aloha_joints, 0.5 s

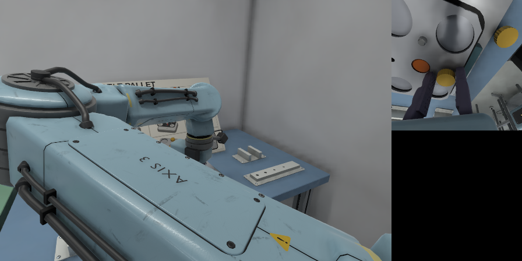R joints -38 77 -85 105 48 99 143, 559 -59 55, -1 1 -100, -86 -51 0, 34. Torso joints 538. Base. Camera 135 170 361, 83 -43 -34, -46 -89 1
[-0.672, 1.352, -1.485, 1.840, 0.841, 1.737, 2.497, 0.47, 0.538, 0.000, 0.000, 0.000]

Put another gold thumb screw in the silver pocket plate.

[-0.636, 1.235, -1.439, 1.856, 0.781, 1.633, 2.189, 0.47, 0.538, 0.000, 0.000, 0.000]
